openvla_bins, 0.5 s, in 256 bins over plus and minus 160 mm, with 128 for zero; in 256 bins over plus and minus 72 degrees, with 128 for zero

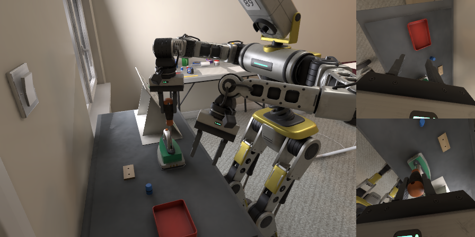R -33 -32 823, 5 90 43, -100 1 9, 33. L 73 107 659, -33 92 24, -93 -36 9, 54. Base. Camera 574, -4 -90 -43

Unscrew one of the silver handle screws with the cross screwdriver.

126 128 128 133 222 173 1 128 128 128 128 128 128 125 128 128 128
